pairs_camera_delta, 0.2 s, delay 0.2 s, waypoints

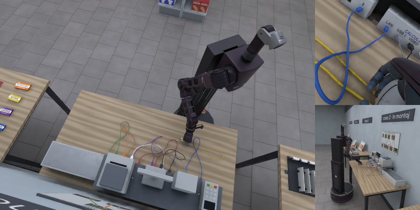R 243 280 1437, 7 47 88, -30 85 -43, 8, tips 14 25 90, 15 54 92, 5 36 62, -8 34 55, -18 33 50. Base. Camera 2210, 6 -43 -90

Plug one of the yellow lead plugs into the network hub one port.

position x=-1 y=+3 z=+7 rotation rx=+0.5 ry=-0.2 rz=-0.4 grip=+1 thumb thumb_x=+0 thumb_y=+0 thumb_z=+0 index index_x=+0 index_y=+0 index_z=+0 middle middle_x=+0 middle_y=+0 middle_z=+0 ring ring_x=+0 ring_y=+0 ring_z=+0 little little_x=+0 little_y=+0 little_z=-1 | base forward=+0 left=+1 turn_left=+0.1
